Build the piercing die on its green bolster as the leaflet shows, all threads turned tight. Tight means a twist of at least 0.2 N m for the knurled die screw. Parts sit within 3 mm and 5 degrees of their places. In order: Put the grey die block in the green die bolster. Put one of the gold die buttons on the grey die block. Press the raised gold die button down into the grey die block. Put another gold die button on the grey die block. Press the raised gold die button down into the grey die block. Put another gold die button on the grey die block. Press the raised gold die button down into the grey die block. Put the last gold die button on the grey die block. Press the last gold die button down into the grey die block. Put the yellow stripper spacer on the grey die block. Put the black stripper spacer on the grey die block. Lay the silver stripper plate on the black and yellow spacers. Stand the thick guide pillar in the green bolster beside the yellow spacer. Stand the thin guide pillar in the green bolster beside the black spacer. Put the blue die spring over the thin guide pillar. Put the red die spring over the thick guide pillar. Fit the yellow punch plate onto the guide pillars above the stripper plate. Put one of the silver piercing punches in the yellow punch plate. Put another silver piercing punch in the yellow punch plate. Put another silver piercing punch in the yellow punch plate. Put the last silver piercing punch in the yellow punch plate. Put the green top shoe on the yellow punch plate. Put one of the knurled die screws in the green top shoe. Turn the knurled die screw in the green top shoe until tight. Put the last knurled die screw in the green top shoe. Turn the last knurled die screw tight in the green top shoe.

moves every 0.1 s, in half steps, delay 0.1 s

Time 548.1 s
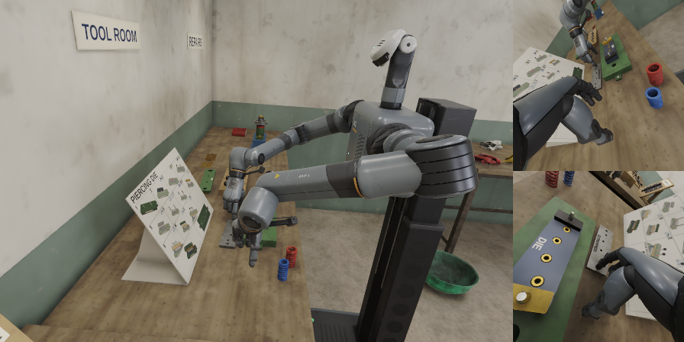C523 R488652513504599513470514406052t517500623i528593625m506544575r487540567e556590590 L502632424500600501528501404064t516494624i527414625m506413624r487460566e576541366

Ri500501500
hold
R500506503
R500508503
R500508506
R499510510
R493510521
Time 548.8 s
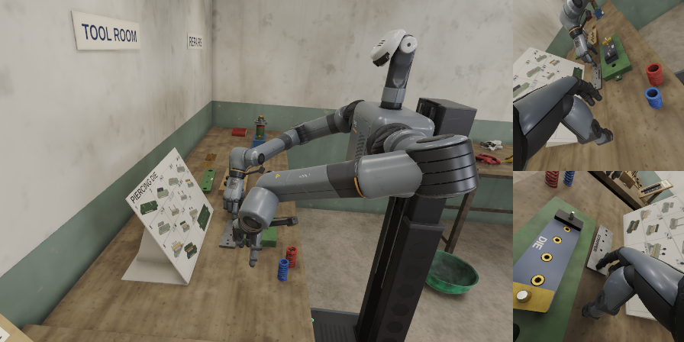C523 R488652513503599513470513406052t517500623i528593625m506544575r487540567e556590590 L502632424500600501528501404064t516494624i527414625m506413624r487460566e576541366

R486510537
R482510550i500497501
R480508558i499493502
R480508561i499490502
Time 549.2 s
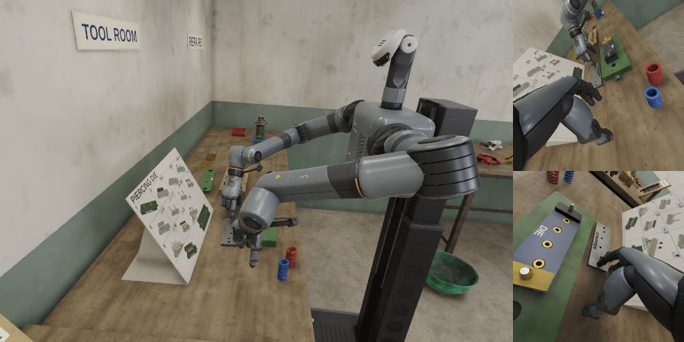C523 R486653519503599512470513405056t517500623i529602623m506544575r487540567e557589591 L503632424500600501528501404064t516494624i527414625m506413624r487460566e576541366

R480510564i499487503
R481510560i499485503
R483510558i499484503
R484510551i499484502
